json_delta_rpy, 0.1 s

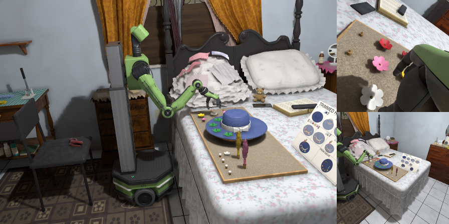R 574 -191 94, 7 0 -100, 99 -14 7, 44, tips 15 6 124, 15 87 125, 7 43 74, -10 40 66. Base. Camera 139 -2205 872, 5 93 -36, 99 -8 -7

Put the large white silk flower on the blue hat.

{"arm": {"position": {"x": 0.4, "y": 2.9, "z": -13.7}, "rotation": {"roll": 0.2, "pitch": 0.3, "yaw": 0.9}}}
